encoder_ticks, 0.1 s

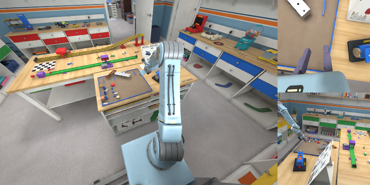R joints 22 41 5 95 -123 -20 -84, 695 -156 151, 60 10 -80, 35 -93 15, 36. Torso joints 473. Base. Camera 13 157 699, 62 -24 -75, -36 -93 0
2295,2512,2101,3125,647,1817,1098,36,473,0,0,2048

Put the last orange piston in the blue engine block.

2203,2493,2060,3161,617,1810,1137,36,473,0,0,2048
